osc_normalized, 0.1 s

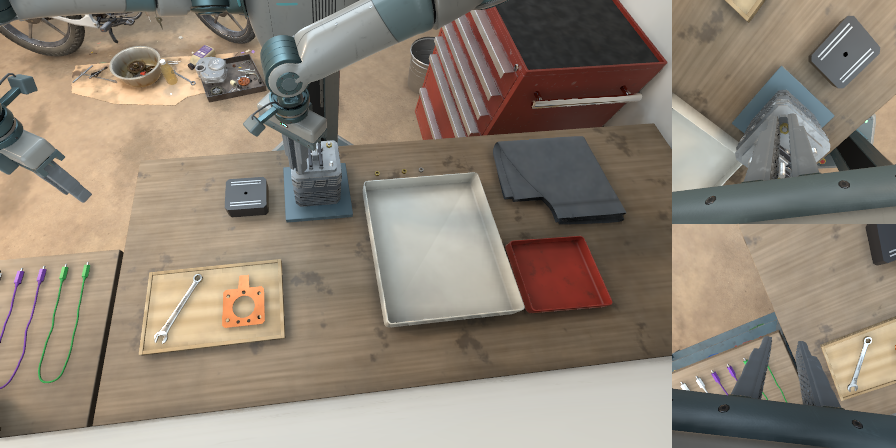R 558 -511 227, 0 0 -100, 52 85 0, 33. L 513 -61 186, 0 0 -100, -65 -76 0, 12. Base. Camera 973 -44 813, -43 7 -90, 12 99 2

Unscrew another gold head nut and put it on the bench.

[0.000, 0.000, 0.000, 0.000, 0.000, 0.000, 0.48, 0.000, 0.000, 0.000, -0.001, -0.006, 0.008, 1.00, 0.000, 0.000, 0.000]
